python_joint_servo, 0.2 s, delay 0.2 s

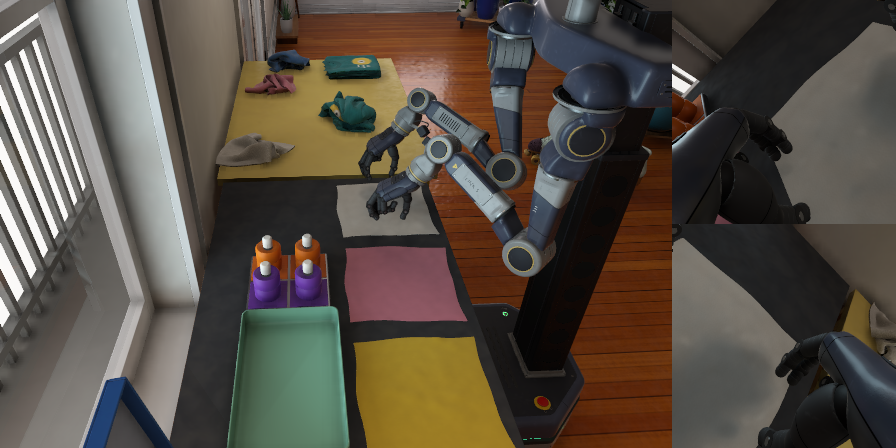R joints -78 35 109 123 -5 -84 -52, 396 -213 48, 0 0 -100, 99 15 0, 52, tips 15 13 124, 24 80 125, 6 80 125, -10 40 66, -22 39 60. L joints -12 9 -34 110 -17 -88 35, 394 -9 48, 0 0 -100, -99 14 0, 51, tips 15 -14 124, 23 -80 125, 6 -80 125, -10 -40 66, -21 -39 60. Torso joints 555. Base. Camera 591 1098 848, -4 -80 -60, -100 5 0
right.servo_j([-1.360, 0.610, 1.908, 2.146, -0.081, -1.473, -0.910])
right.gripper.move(0.052)
right.move_thumb(0.015, 0.013, 0.124)
right.move_index(0.024, 0.080, 0.125)
right.move_middle(0.006, 0.080, 0.125)
right.move_ring(-0.010, 0.040, 0.066)
right.move_little(-0.022, 0.039, 0.060)
left.servo_j([-0.202, 0.165, -0.598, 1.924, -0.291, -1.537, 0.605])
left.gripper.move(0.051)
left.move_thumb(0.015, -0.014, 0.124)
left.move_index(0.023, -0.080, 0.125)
left.move_middle(0.006, -0.080, 0.125)
left.move_ring(-0.010, -0.040, 0.066)
left.move_little(-0.021, -0.039, 0.060)
torso.move(0.555)
base.move(0.000, 0.000, 0.000)

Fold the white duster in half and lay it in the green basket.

right.servo_j([-1.392, 0.613, 1.958, 2.132, -0.059, -1.433, -0.927])
right.move_ring(-0.010, 0.041, 0.066)
right.move_little(-0.021, 0.039, 0.059)
left.servo_j([-0.196, 0.135, -0.598, 1.915, -0.309, -1.494, 0.604])
left.gripper.move(0.052)
left.move_thumb(0.015, -0.013, 0.124)
left.move_middle(0.006, -0.081, 0.125)
left.move_little(-0.021, -0.039, 0.059)
